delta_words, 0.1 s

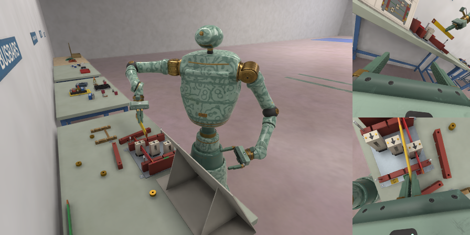R -228 523 1052, 7 89 -45, -92 -11 -37, 5. L 272 706 909, -98 7 -18, -19 -33 93, 110. Base. Camera 1532, -1 43 90, 100 2 0

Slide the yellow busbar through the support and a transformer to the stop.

R right 46 down 15 away 23 tipaway 1 ccw 4 tipright 3 close 5 L right 0 B500500500
